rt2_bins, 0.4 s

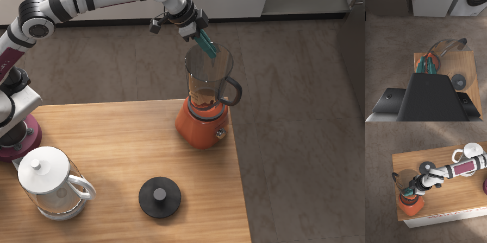R 390 474 343, 47 30 -83, 60 -80 5, 6. Camera 709 -92 1162, -26 38 -89, 76 64 5

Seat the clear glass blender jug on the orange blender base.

0 132 136 127 127 128 134 255
